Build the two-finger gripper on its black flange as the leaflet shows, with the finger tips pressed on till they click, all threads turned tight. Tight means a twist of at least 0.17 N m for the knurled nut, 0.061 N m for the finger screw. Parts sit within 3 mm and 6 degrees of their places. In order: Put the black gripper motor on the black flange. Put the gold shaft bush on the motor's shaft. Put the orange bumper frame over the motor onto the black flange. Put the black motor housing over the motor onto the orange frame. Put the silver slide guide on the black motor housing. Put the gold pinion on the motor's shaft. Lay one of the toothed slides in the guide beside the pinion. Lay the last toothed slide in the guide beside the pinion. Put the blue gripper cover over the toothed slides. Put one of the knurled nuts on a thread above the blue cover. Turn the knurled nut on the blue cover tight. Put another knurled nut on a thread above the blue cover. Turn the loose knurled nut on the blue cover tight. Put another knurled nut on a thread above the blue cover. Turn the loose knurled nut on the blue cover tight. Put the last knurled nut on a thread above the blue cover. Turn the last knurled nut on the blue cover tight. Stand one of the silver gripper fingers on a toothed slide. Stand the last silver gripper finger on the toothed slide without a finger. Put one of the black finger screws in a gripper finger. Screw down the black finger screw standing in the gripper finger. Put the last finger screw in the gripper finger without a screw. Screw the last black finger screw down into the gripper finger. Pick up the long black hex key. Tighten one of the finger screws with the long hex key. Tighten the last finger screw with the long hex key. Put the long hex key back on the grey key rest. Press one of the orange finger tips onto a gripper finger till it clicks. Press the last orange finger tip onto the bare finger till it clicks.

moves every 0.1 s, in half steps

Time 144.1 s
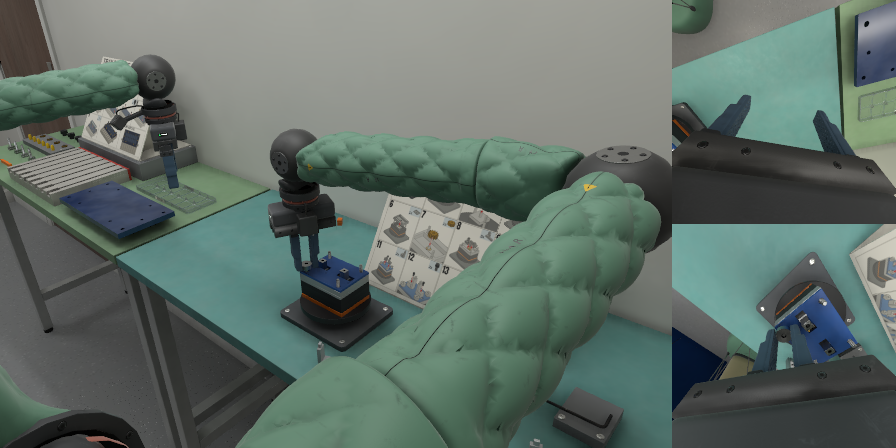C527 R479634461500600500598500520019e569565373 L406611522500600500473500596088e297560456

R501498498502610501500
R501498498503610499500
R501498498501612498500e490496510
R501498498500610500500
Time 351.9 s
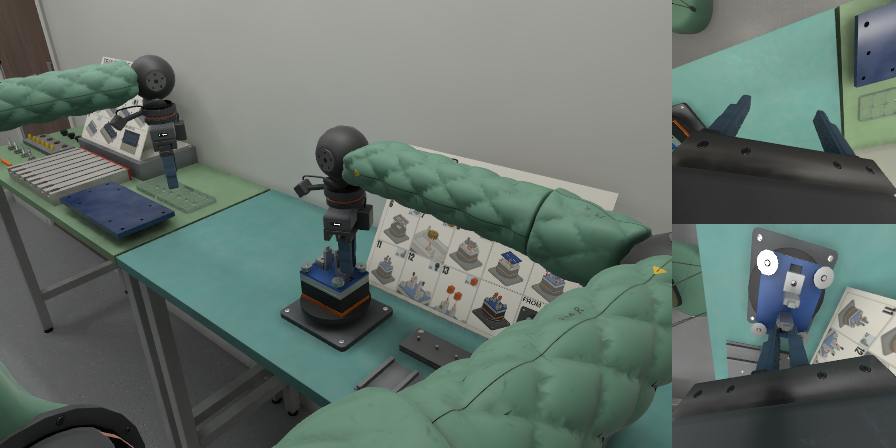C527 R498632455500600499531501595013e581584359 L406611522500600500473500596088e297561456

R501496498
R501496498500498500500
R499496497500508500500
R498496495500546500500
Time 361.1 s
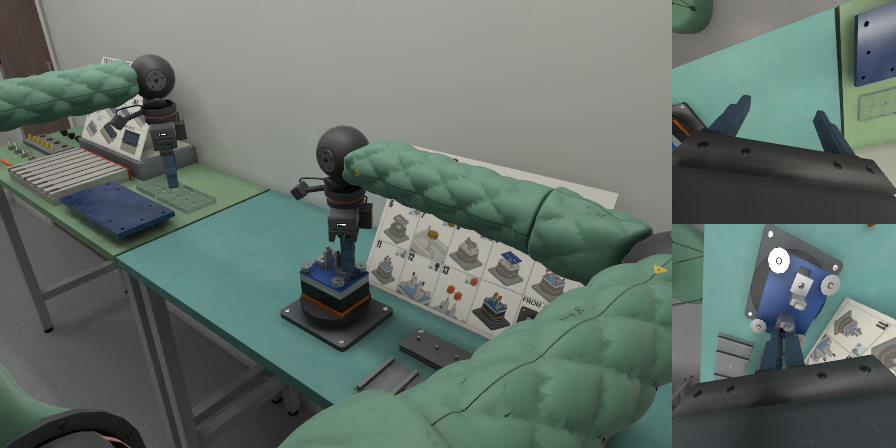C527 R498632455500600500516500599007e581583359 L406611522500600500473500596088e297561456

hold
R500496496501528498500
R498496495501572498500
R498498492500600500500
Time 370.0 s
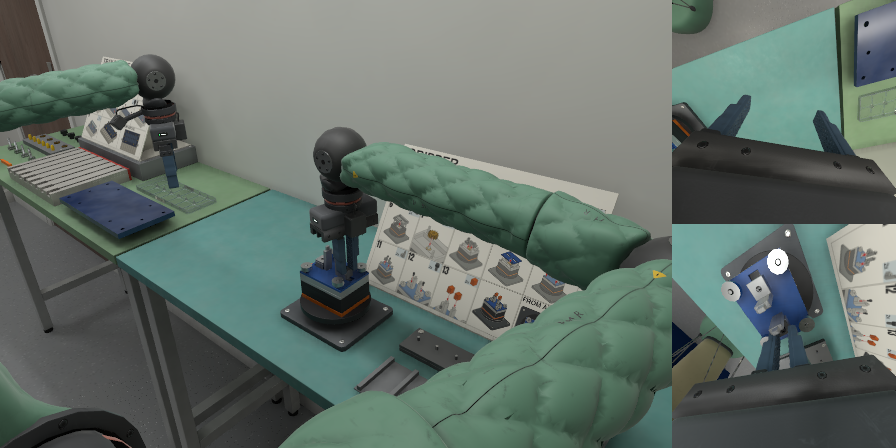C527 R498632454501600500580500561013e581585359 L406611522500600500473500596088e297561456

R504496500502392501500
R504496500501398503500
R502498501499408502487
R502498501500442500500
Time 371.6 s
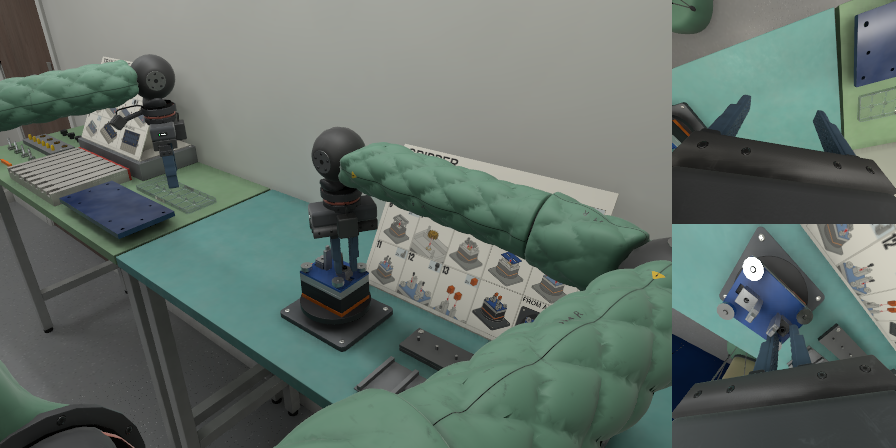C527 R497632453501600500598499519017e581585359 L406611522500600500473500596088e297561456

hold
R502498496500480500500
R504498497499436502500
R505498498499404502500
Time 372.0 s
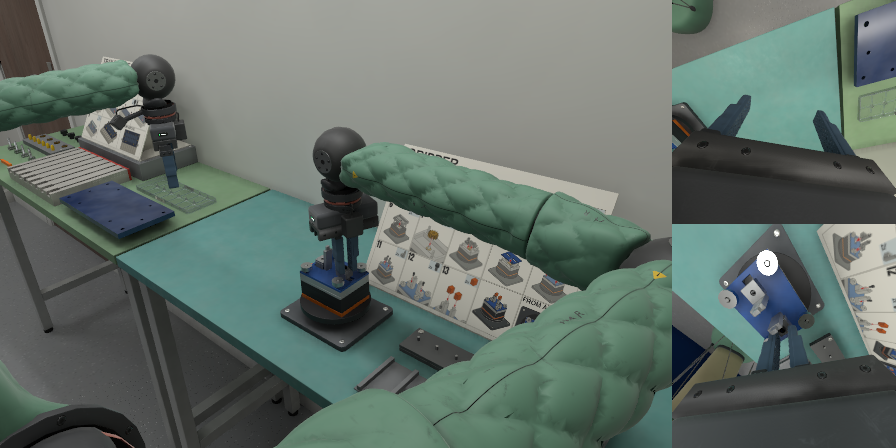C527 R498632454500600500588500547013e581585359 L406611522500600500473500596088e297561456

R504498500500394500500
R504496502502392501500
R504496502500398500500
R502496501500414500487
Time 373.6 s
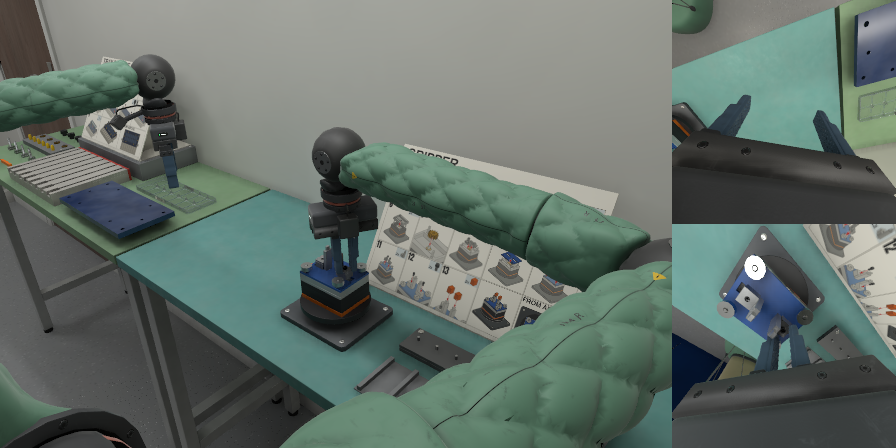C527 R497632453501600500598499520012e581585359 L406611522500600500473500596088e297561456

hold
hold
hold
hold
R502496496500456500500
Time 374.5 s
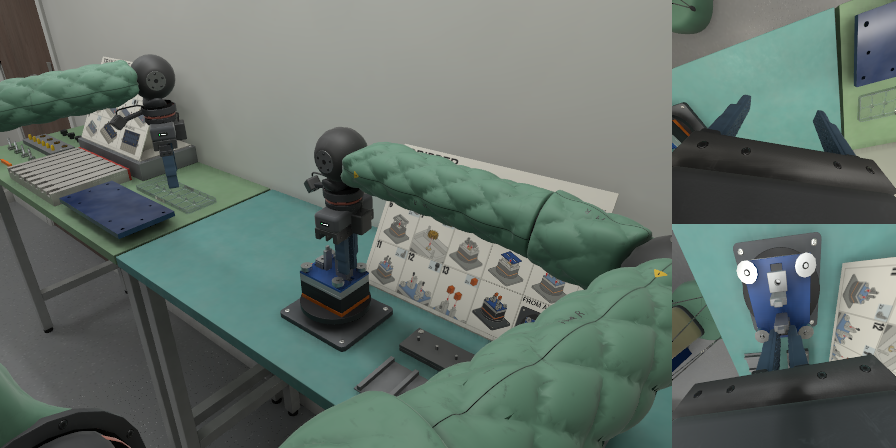C527 R498632454501600500553500585012e581584359 L406611522500600500473500596088e297561456

R504496502499408502488
R502496501499436502500
R501496498500472500500
hold
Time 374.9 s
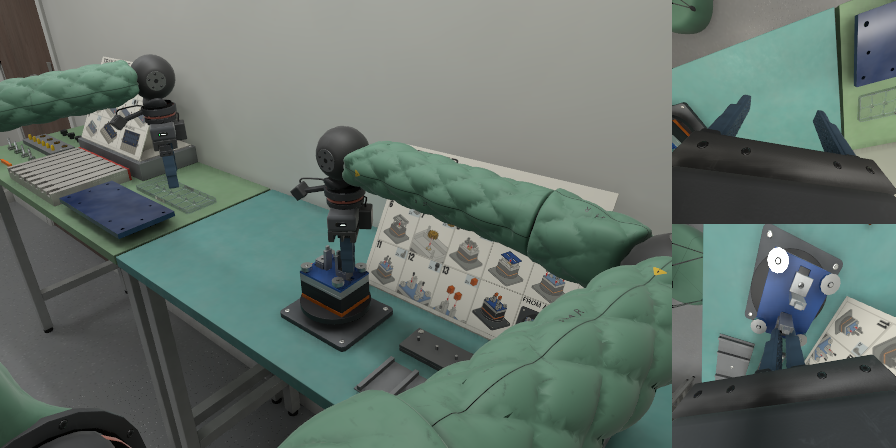C527 R498632455500600499517500598007e581584359 L406611522500600500473500596088e297561456

hold
R500496496502528501500e497498505
R498496495502572501500
R498496492500598500500
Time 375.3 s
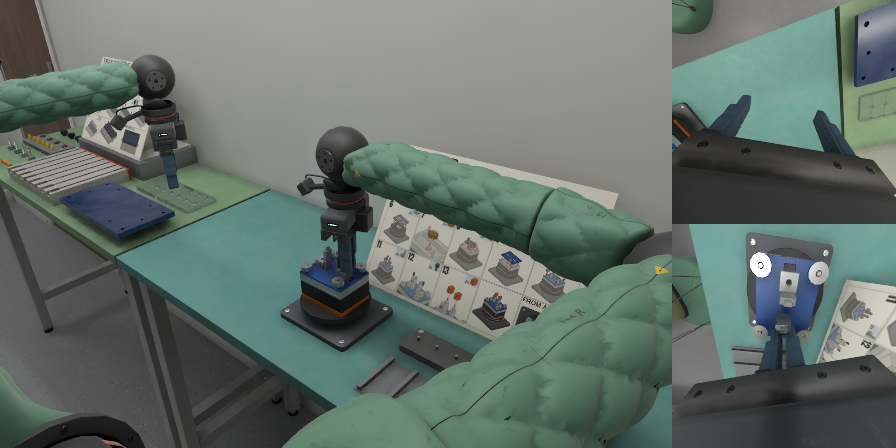C527 R498632454500600500549500587007e582583359 L406611522500600500473500596088e297562456

R497498494500608500500
R497498494501606498500
R497496494501596498500
R497496496500574500510
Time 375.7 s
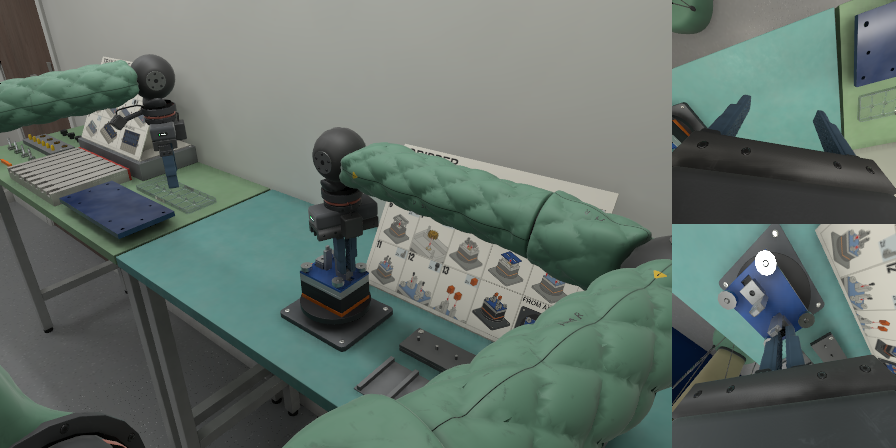C527 R497632453501600500595499531007e581585359 L406611522500600500473500596088e297562456

R499496497500540500505
hold
hold
R501498498500486500500
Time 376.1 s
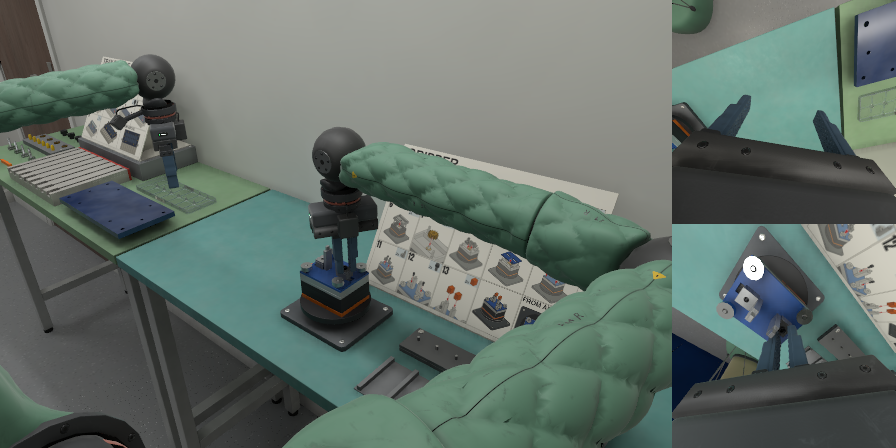C527 R497632453501600500598499521012e581585359 L406611522500600500473500596088e297562456

R503498499500446500500
R504498497500410500500
R505496498499394502500
R504496500499392502500
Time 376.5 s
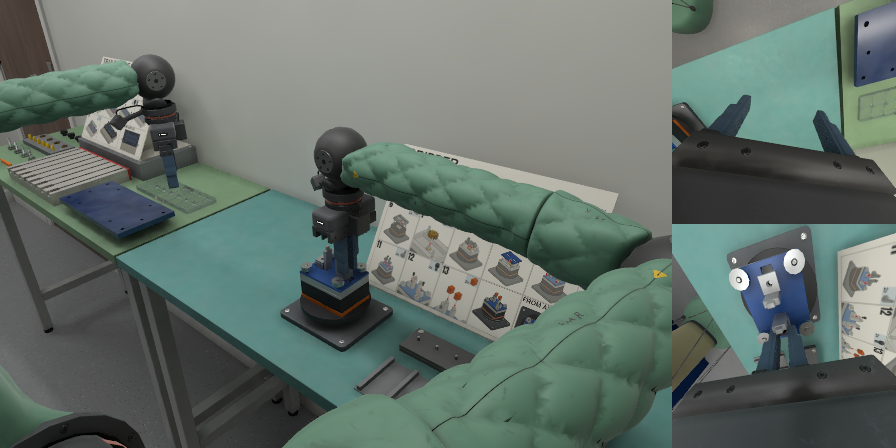C527 R498632454500600499565500576012e581584359 L406611522500600500473500596088e297562456

R504496502502400501500
R502498501502412501488e492498510
R502498501500444500500
R501496498500478500500
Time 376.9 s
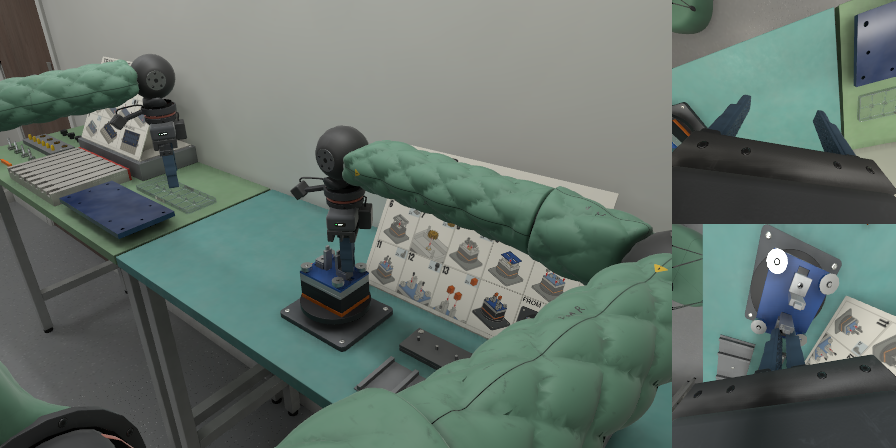C527 R498631455500600500517500598007e581583359 L406611522500600500473500596088e297561456

hold
R499498497500504500500
R500498496500538500500
R499498493500580500500
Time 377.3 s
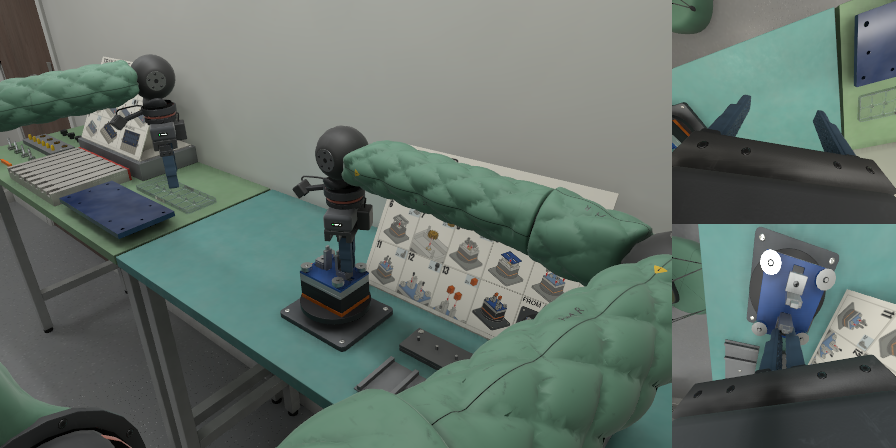C527 R498631454500600500536500593007e581583359 L406611522500600500473500596088e297561456

R498498492500602500500
R497498494501608498500
R496498495501602498500
R496498495500594500500e492508510
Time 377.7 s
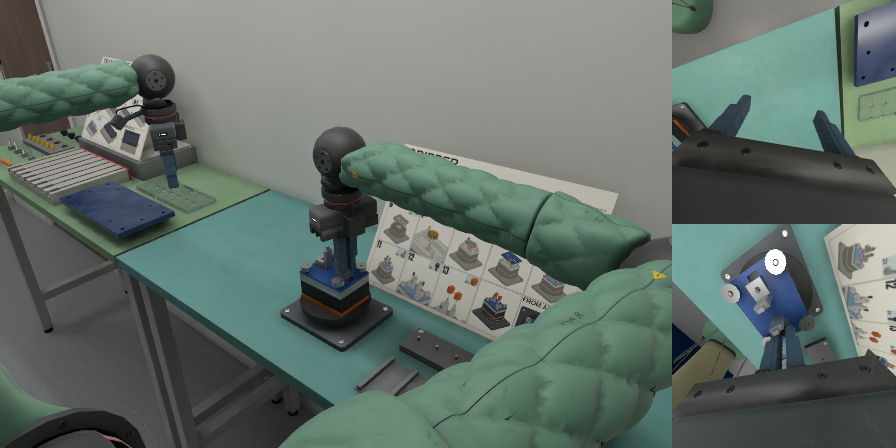C527 R497632454501600500591500542007e581585359 L406611522500600500473500596088e297561456

R497498496500568500510
R500498496500536500505
hold
hold
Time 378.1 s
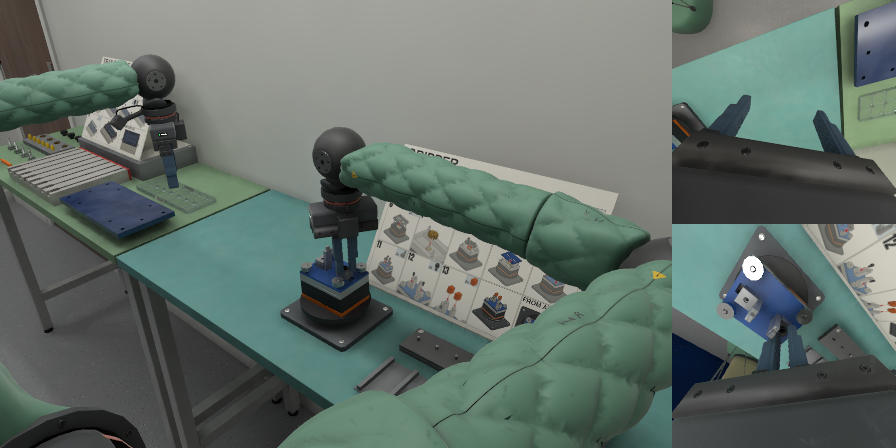C527 R497632453500600500598500519012e581585359 L406611522500600500473500596088e297561456

R501498498500478500500
R503498499500436500500
R504496500500404500500
R504496500502392501500
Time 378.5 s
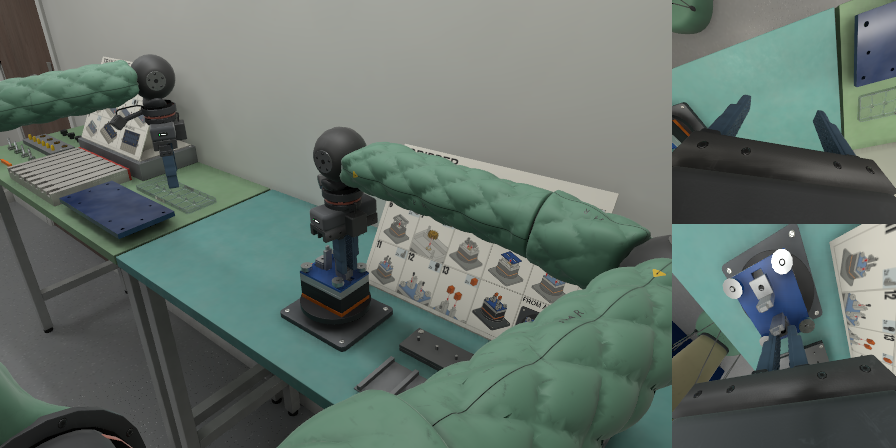C527 R498632454501600500582500557012e581585359 L406611522500600500473500596088e297561456

R504496500502392501500
R504496500500402500500
R502496501500420500488
R500498500499450502500
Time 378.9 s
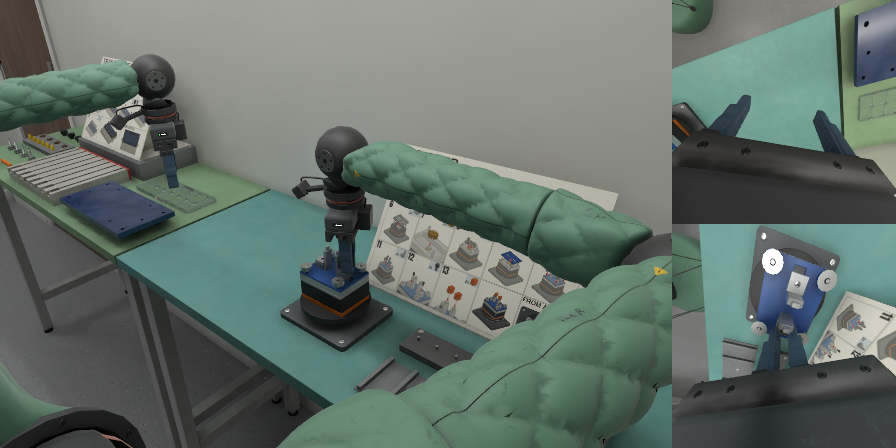C527 R498632455500600500520500598008e581584359 L406611522500600500473500596088e297561456

hold
R499498497500498500500
R500498496501508498500
R500498496500546500500
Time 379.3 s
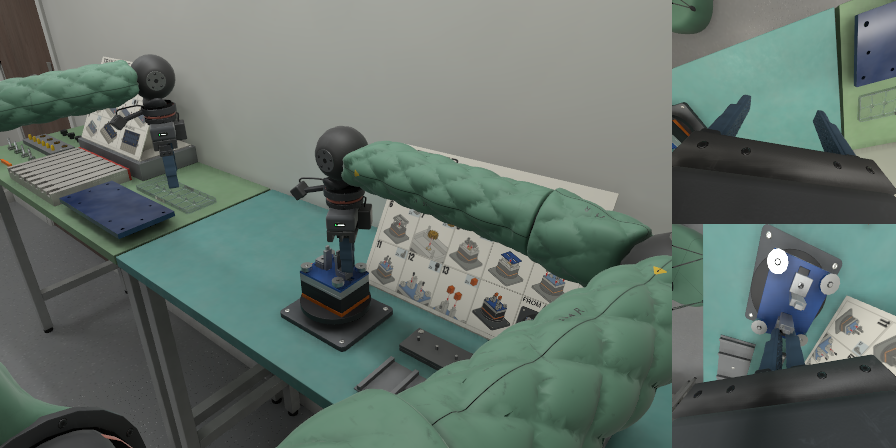C527 R498632454500600500523500597007e581584359 L406611522500600500473500596088e297561456

R499498493500586500500e493506508
R498498492500606500500
R497498494501608498500
R497498494501604498500
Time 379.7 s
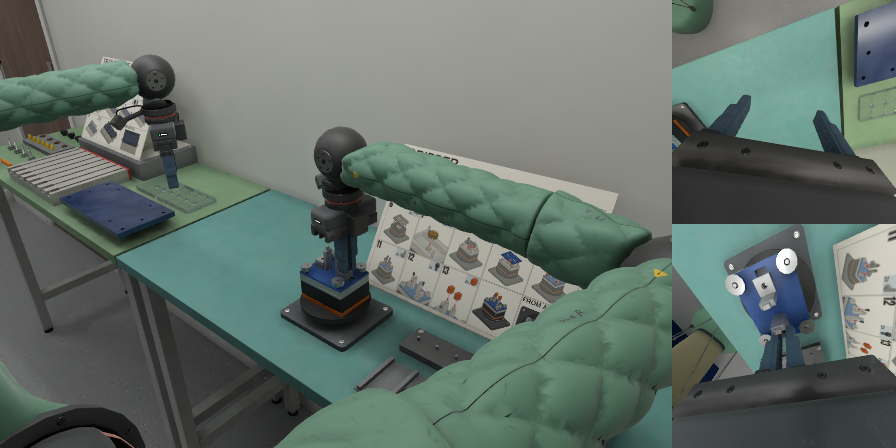C527 R498632454500600500579500561007e581584359 L406611522500600500473500596088e297561456

R496498495501590498510
R497498496500562500505
R499498497500526500500
hold
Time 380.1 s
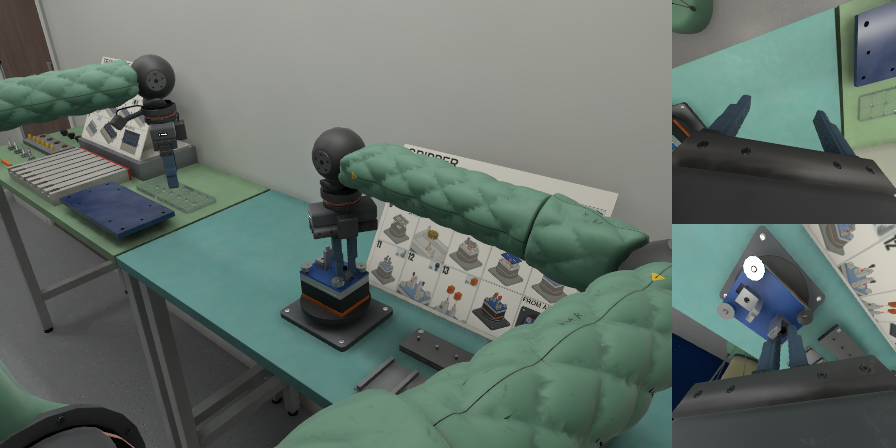C527 R497632453501600500598500520012e581586359 L406611522500600500473500596088e297561456

hold
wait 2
R504496497500456500500
R505496498500410500500e496494507
R504498500500392500500
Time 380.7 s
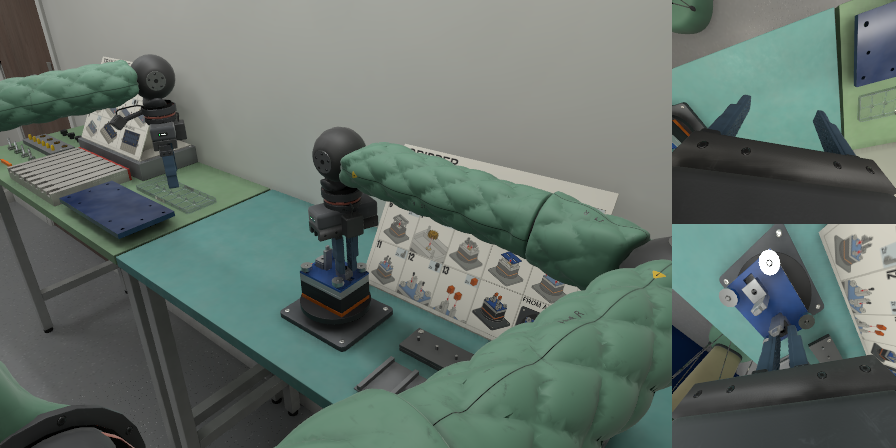C527 R497632454501600500586499551012e581584359 L406611522500600500473500596088e297561456

R504498502499394502500
R504496502499398502500
R504496502501406503488
R503496499502434501500
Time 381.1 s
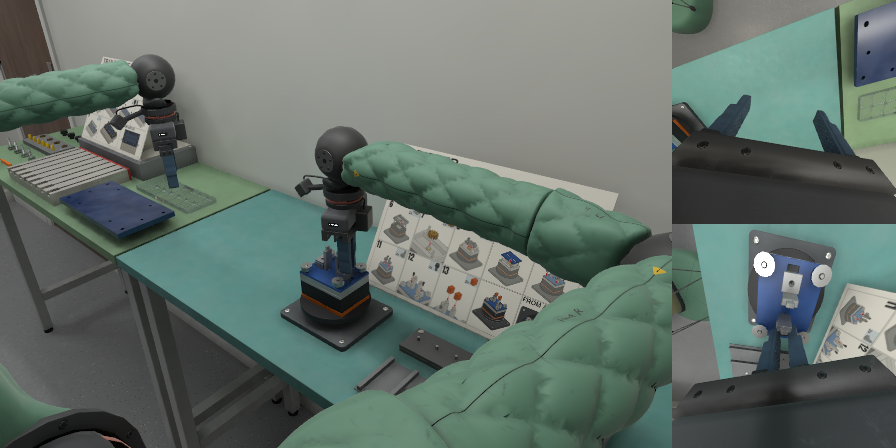C527 R498632455500600500529500596008e581584359 L406611522500600500473500596088e297561456

R501498498500470500500
hold
hold
R500496496500530500500
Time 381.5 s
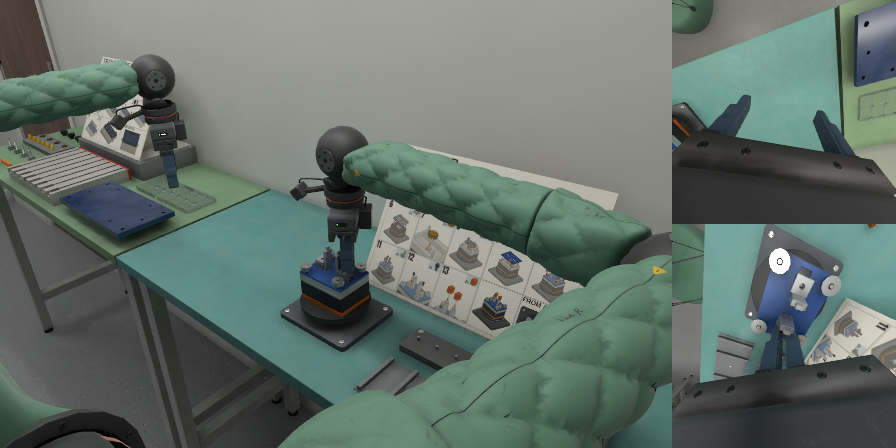C527 R498632455500600499516501599007e581584359 L406611522500600500473500596088e297561456

R499496493501572498500
R498498492503600499500e493506508
R497498494502608501500
R497498494500606500500
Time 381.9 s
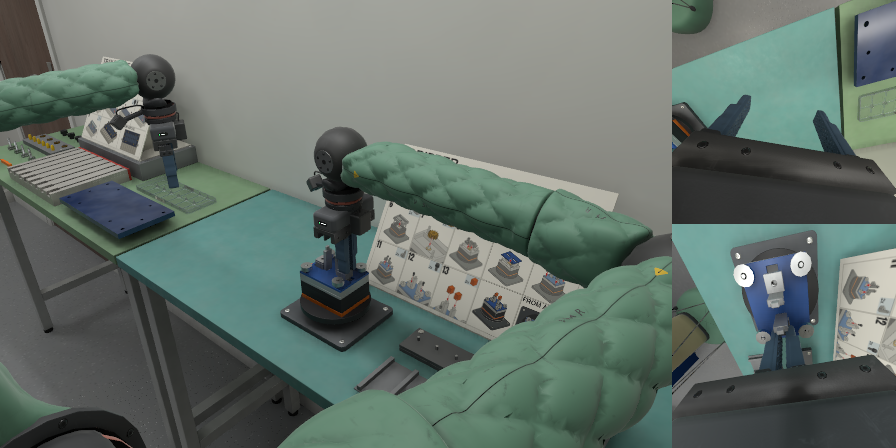C527 R498632454500600500565500576007e581584359 L406611522500600500473500596088e297561456

R496496495500598500500
R497496496500578500510
R499498497500544500505
hold
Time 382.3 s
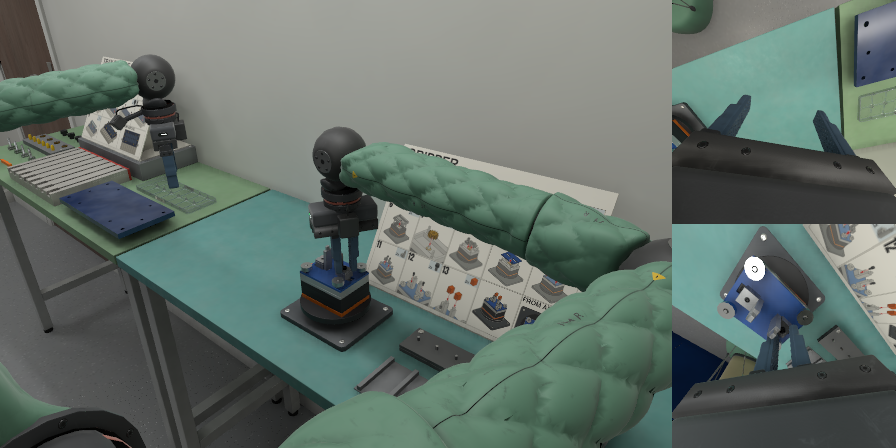C527 R497632454500600500598500519017e581586359 L406611522500600500473500596088e297561456

hold
hold
hold
R502496496500456500500
R503496499500410500500
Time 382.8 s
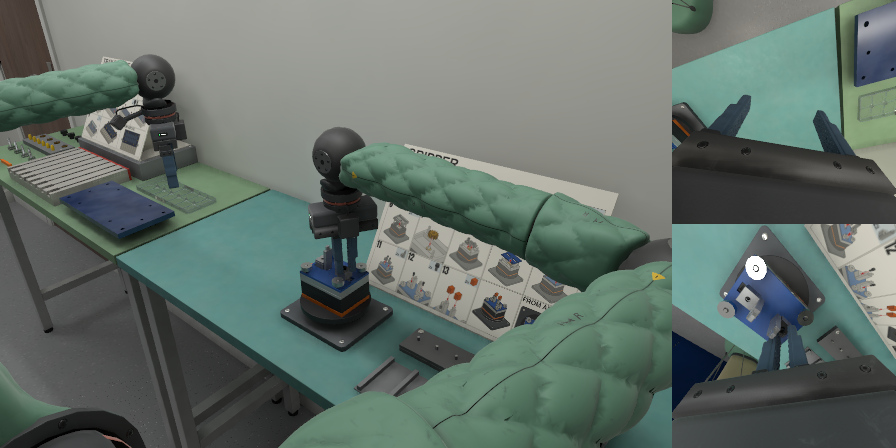C527 R497632454500600500595500531012e581585359 L406611522500600500473500596088e297561456

R504498500500392500500
R504498502500394500500e496492507
R502496501500410500500
R500496500500436500488
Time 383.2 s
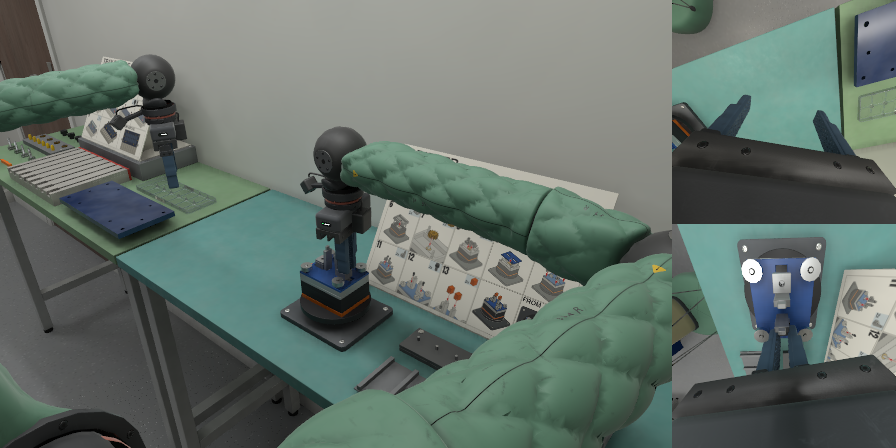C527 R498632454501600500554500584012e581583360 L406611522500600500473500596088e297561456

R501496498502464501500
hold
R502498496500498500500
hold
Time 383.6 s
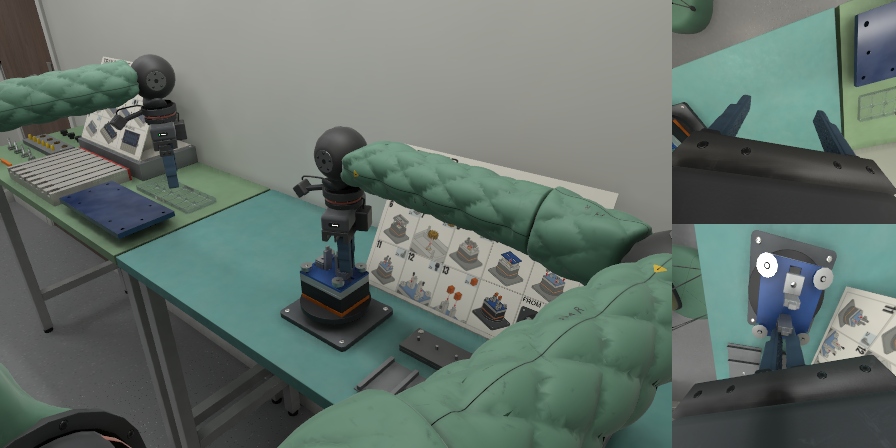C527 R498632454500600500533500594007e581583359 L406611522500600500473500596088e297561456

R499498497500528500500
R498498495500570500500
R498498495500596500500
R498498495502606501500
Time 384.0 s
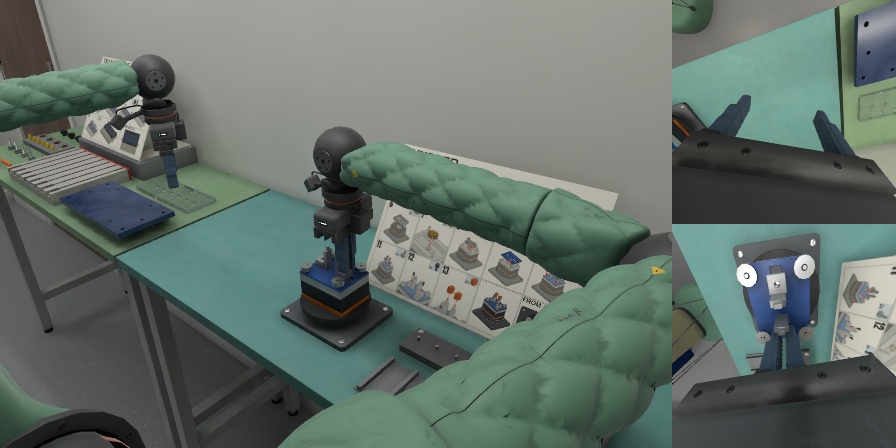C527 R497632454500600500569500572007e581584360 L406611522500600500473500596088e297561456

R497498496502594501510
R499498497500556500506
hold
hold
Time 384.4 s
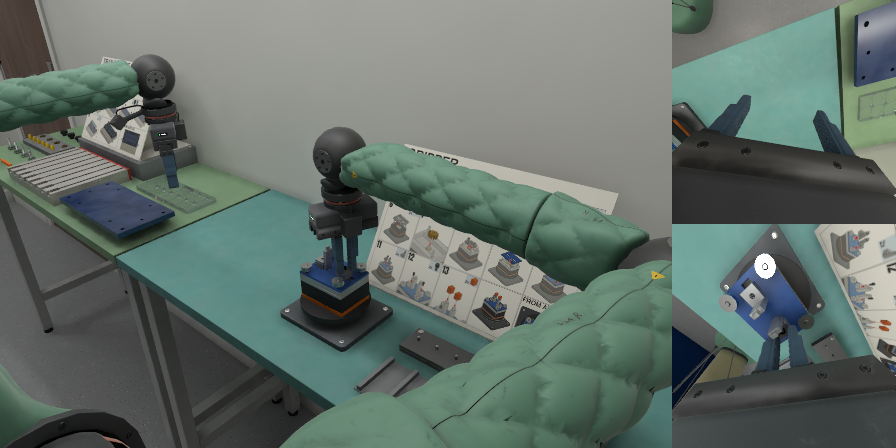C527 R497632454500600500594500535013e581585360 L406611522500600500473500596088e297561456

R500496496
hold
hold
hold
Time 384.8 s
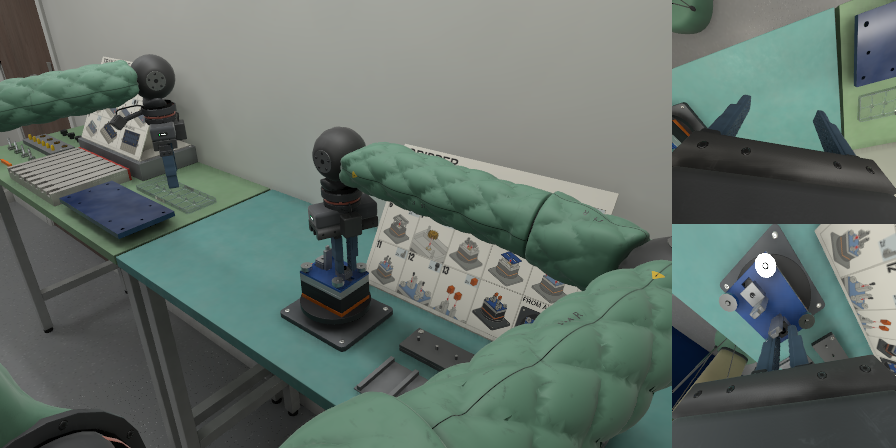C527 R497632454500600500594500535013e581585359 L406611522500600500473500596088e297561456

R501488498
R501474498
R499460497
R500450496
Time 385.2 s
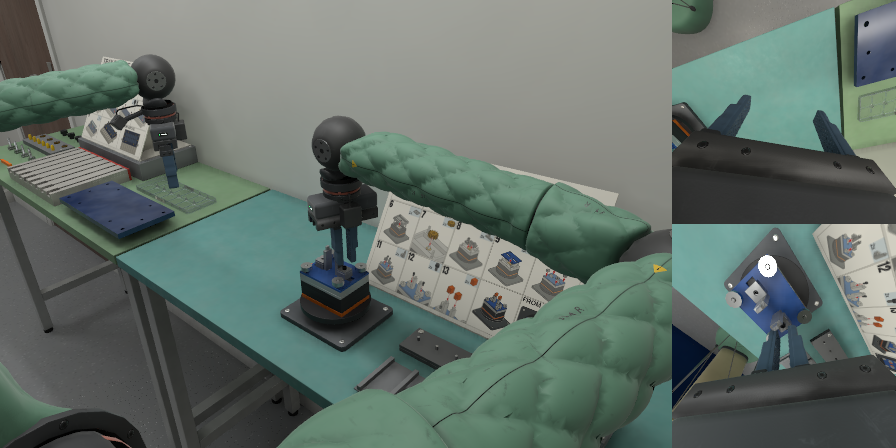C527 R497626454500600500593500536013e581583360 L406611522500600500473500596088e297561456

R507444492
R514444487
R524458477
R536476467500498500511
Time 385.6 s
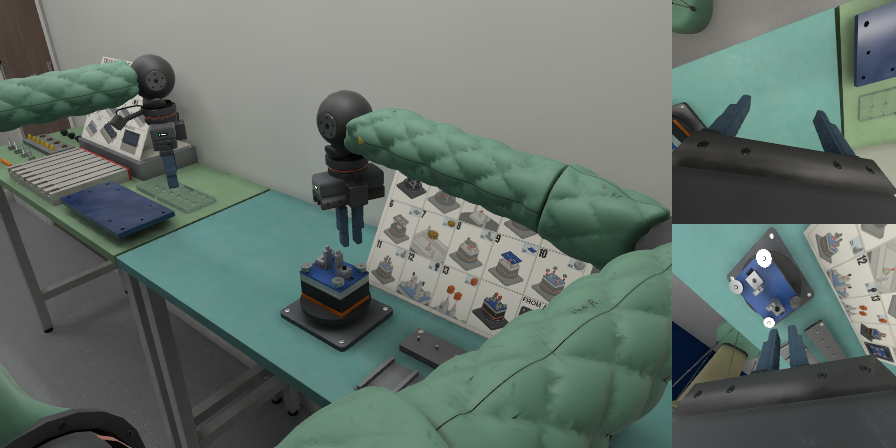C527 R501616451500600500593500536013e583578357 L406611522500600500473500596088e297561456

R552500456e532504451
R567518445500498500500e537512438
R576532437500498500500e543518421
R583544429500496500500e545526411
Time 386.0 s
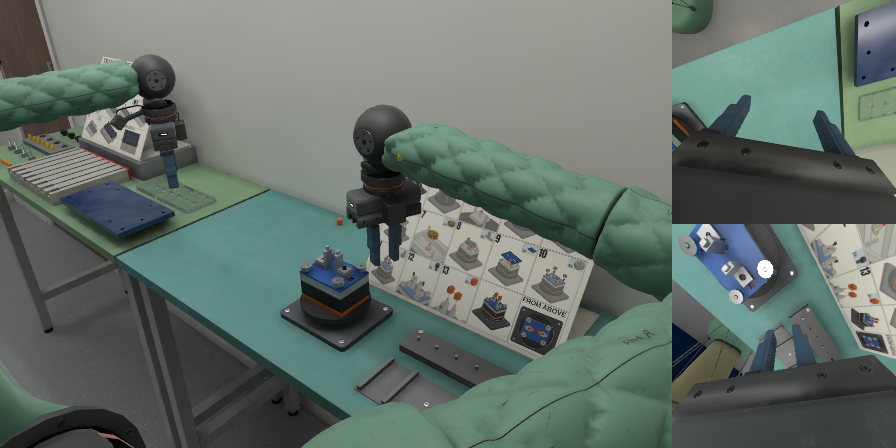C527 R516622439500600500593500537024e592579342 L406611522500600500473500596088e297561456

R584548427500496500500
R586548427500496500500
R585546428
R586548427500498500500
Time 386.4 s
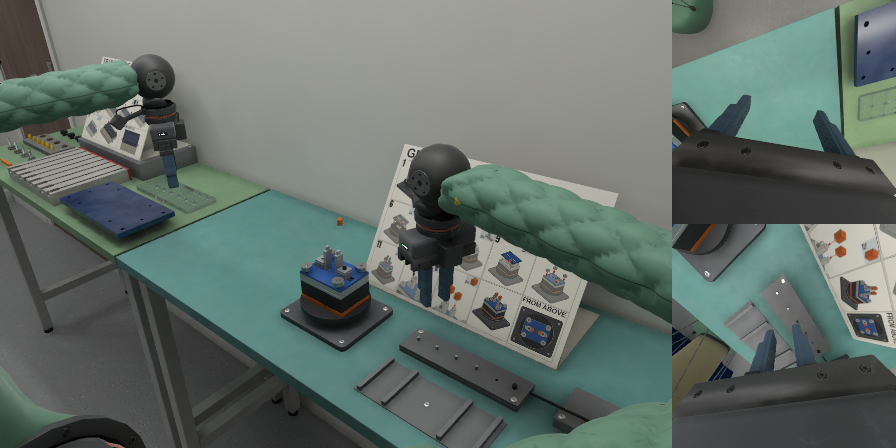C527 R534632424500600500592500540024e601584320 L406611522500600500473500596088e297562456

R583548429500496500500
R584548430500496500500e517510407
R577548435
R568544444500498500500
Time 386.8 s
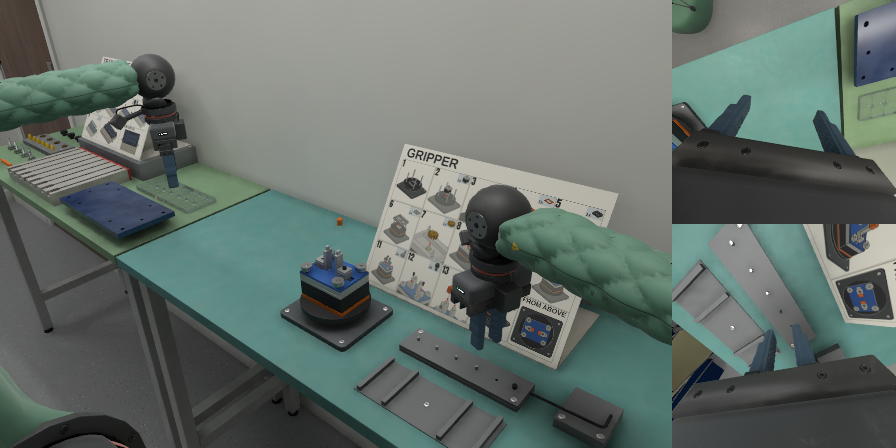C527 R550642412500600501591500542024e605587298 L406610522500600500473500596088e297561456

R552538456
R539528467500498500500
R523520479
R511514488
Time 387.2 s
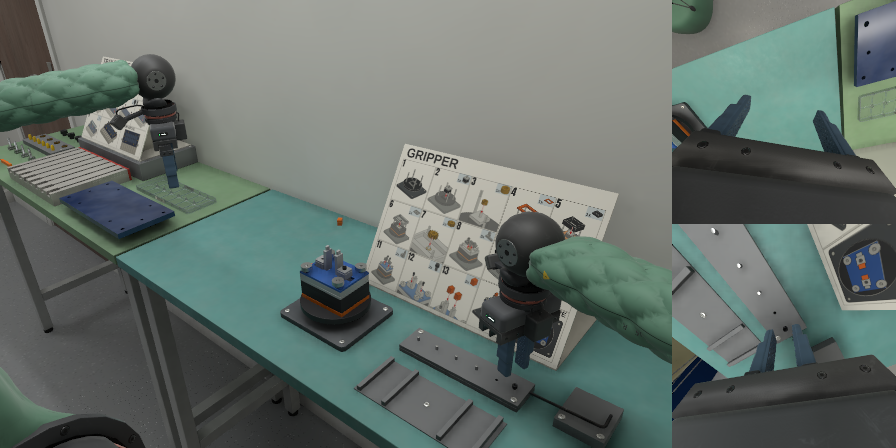C527 R559650404500600501590500543024e606589287 L406611522500600500473500596088e297561456

R503506495
hold
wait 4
R498498499
hold
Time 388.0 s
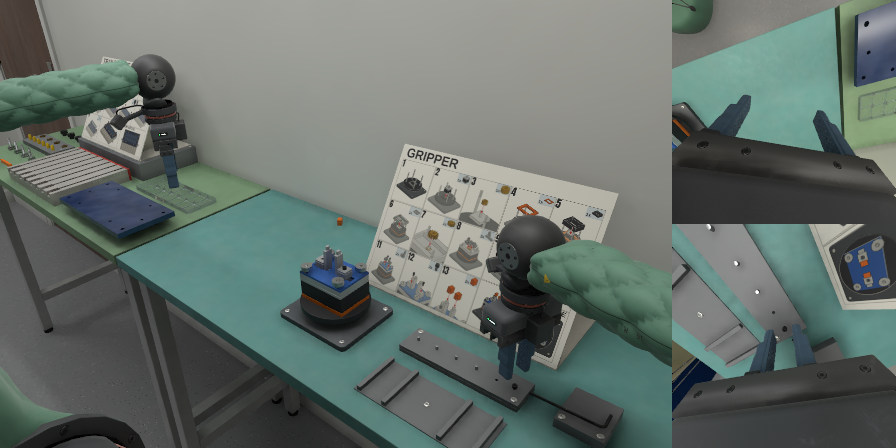C527 R559650404500600500590500543024e606589286 L406611522500600500473500596088e297561456

hold
hold
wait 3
R499512497
R499526497
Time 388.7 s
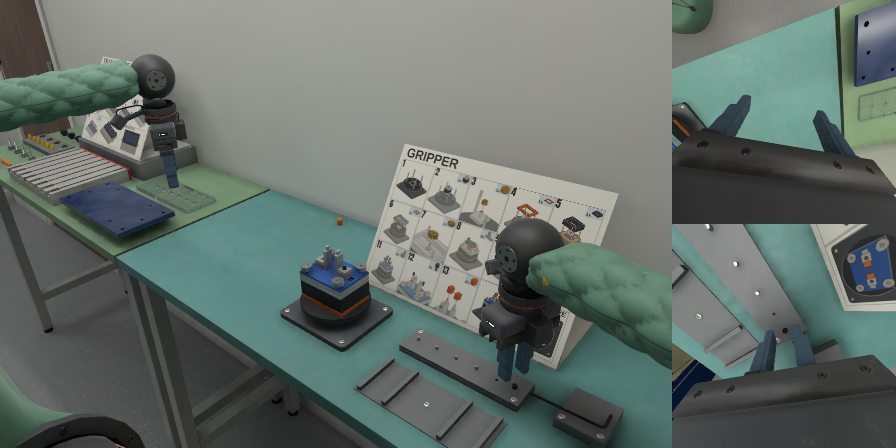C527 R559652404500600500590500543024e606590286 L406611522500600500473500596088e297561456

R501530498
R501524498
R499512497
hold
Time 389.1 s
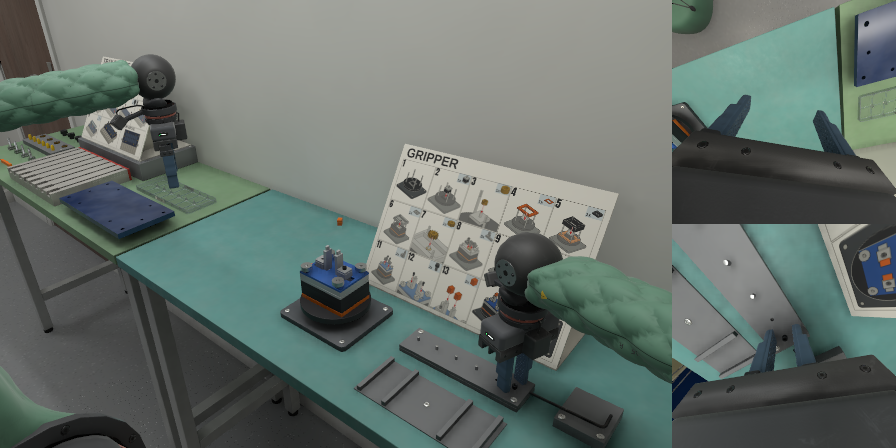C527 R559657404500600500590500543024e606592286 L406611522500600500473500596088e297561456

hold
R499496497500500500476
hold
hold
hold
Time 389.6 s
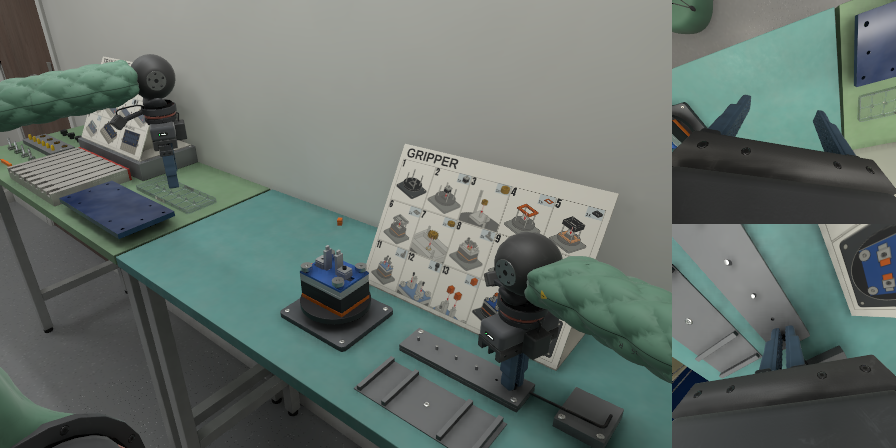C527 R559657404500600500590500543007e606592286 L406611522500600500473500596088e297561456

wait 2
R499490497
R498482499
R493472505
R483464514500498500500
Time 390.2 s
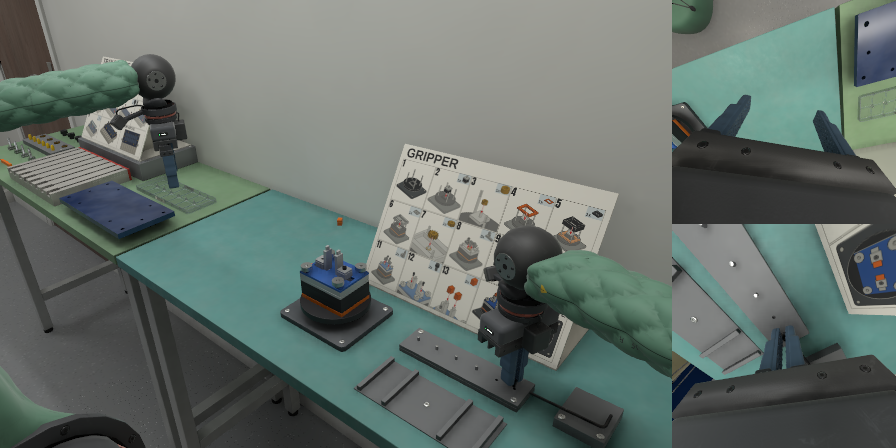C527 R558653404500600500590500543007e606591287 L406611522500600500473500596088e297561456

R470454525500496500500
R456450535500494500500e496484566
R442448548500492500500e491484586
R429448559500490500500
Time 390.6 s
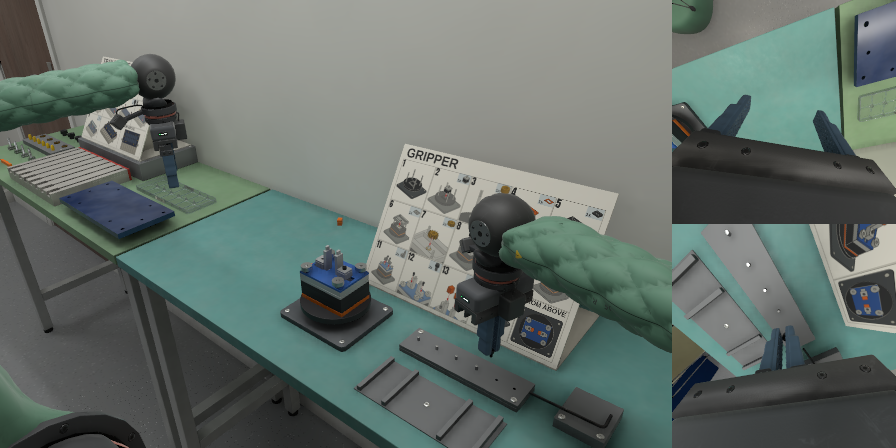C527 R549643412500600500588500547007e605587299 L406611522500600500473500596088e297561456

R418450566500488500500
R412448573500486500500
R410448576500488500500
R411450574500488500500
